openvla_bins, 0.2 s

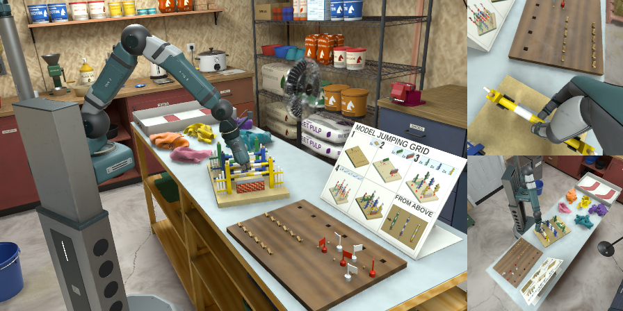R 53 36 1396, 28 49 82, 19 81 -55, 1, tips 16 35 125, 16 58 125, 7 44 67. Base. Camera 684, -7 -93 -37

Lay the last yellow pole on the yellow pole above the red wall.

128 128 128 128 128 128 1 128 125 128 128 130 129 128 128 128 128 128 128
